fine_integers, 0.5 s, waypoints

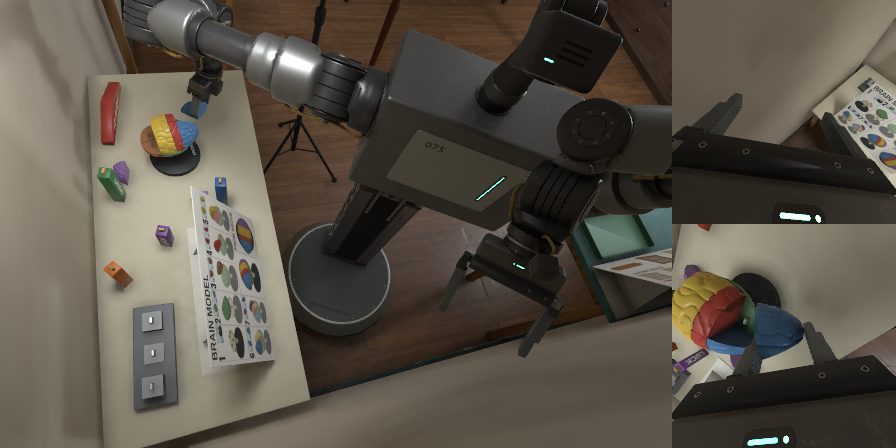R -110 -638 949, 21 -17 -96, -97 8 -22, 54. L 413 59 1430, 71 0 -71, -31 -90 -32, 110. Base. Camera 588 -237 1955, -43 8 -90, -27 94 21
-10966,-63802,94867,-20577,22849,-4143,5397,41267,5902,143030,-26756,6257,-11120,11000,0,0,0

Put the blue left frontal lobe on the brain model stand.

-8801,-64231,95997,-15523,25947,-4422,5147,41283,5892,143026,-26760,6258,-11118,11000,15,-1,0
